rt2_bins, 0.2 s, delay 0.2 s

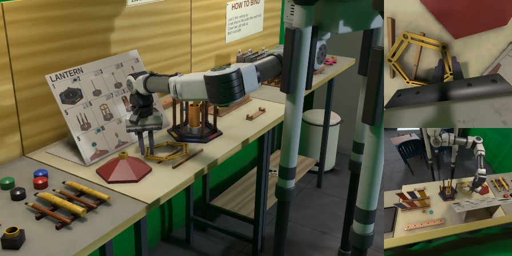R 495 407 14, -9 -4 -100, 52 85 -8, 18. Base. Camera -784 1062 677, 78 -50 -38, -54 -84 0

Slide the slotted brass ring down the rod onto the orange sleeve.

0 128 128 140 128 128 128 255 128 128 128
